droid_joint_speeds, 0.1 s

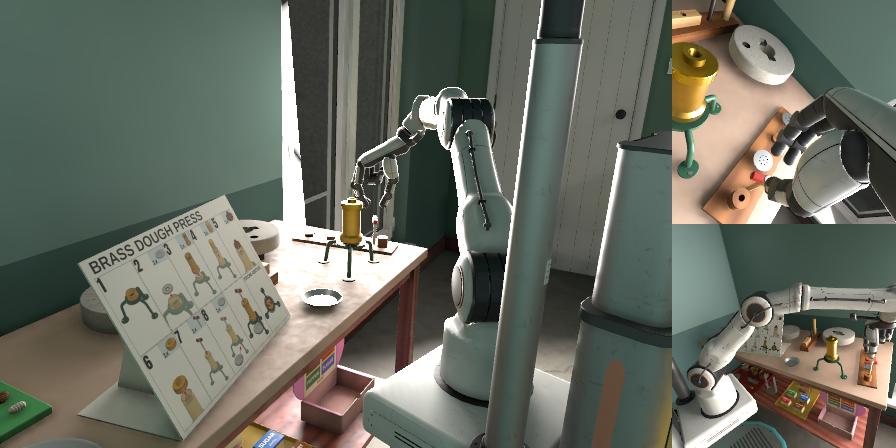R joints 44 42 56 11 90 -110, 649 -387 148, 0 0 -100, 85 53 0, 28, tips 22 42 176, 33 92 178, 9 91 178, -14 57 94, -30 56 85. Torso joints 360. Base. Camera -324 776 548, 66 -68 -30, -71 -70 2

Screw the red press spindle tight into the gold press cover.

[0.01, 0.37, -0.57, -0.26, 0.57, -0.55, 0.79, 0.000, 0.000, 0.000, 0.000, 0.000, 0.000, 0.000, 0.000, 0.000, 0.000, 0.000, 0.000, 0.000, 0.000, 0.000, 0.000, 0.000, 0.000, 0.00]
